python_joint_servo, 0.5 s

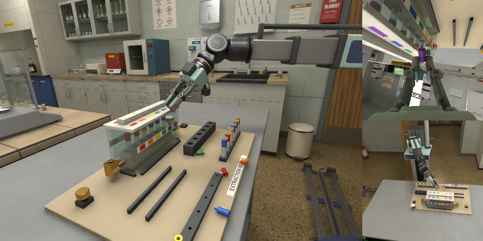R joints -22 93 99 99 32 -56 118, 749 388 1051, 40 63 -67, -91 34 -22, 12. Torso joints 677. Base. Camera 457 888 1193, 44 -84 -32, -89 -45 -3
arm.servo_j([-0.383, 1.626, 0.099, 0.099, 0.558, -0.971, 2.057])
arm.gripper.move(0.012)
torso.move(0.677)
base.move(0.000, 0.000, 0.000)

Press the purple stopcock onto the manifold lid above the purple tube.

arm.servo_j([-0.203, 1.463, 0.098, 0.098, 1.617, -0.779, 1.444])
arm.gripper.move(0.000)
